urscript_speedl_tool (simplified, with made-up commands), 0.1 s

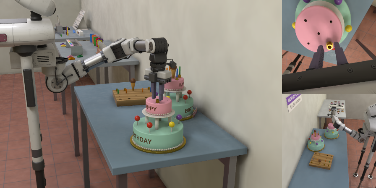R 72 481 1463, 0 100 1, 77 1 -63, 27. Base. Camera 709, 0 30 95, 100 0 0

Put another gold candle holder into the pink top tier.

speedl(in_tool([0.102, -0.131, -0.079, -0.03, -0.01, -0.02]), a=5)
rq_move(192)
set_base([0.000, 0.000, 0.00])
